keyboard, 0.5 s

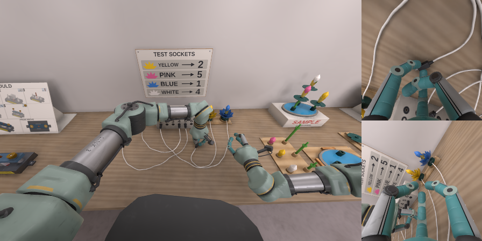R 269 476 394, -3 16 99, 0 99 -16, 17, tips 0 -16 146, 14 8 147, -14 9 146. L 93 562 428, 2 100 5, -49 5 -87, 19, tips 0 -28 102, 12 -3 148, -11 -2 148. Base. Head 5 42. Camera 1439, 0 67 74, 100 0 0

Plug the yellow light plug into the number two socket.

R> z23 thumb 0 -12 0 index 10 6 1 middle -10 6 -1 L> a11 r25 w2 k2 q4 l7 x15
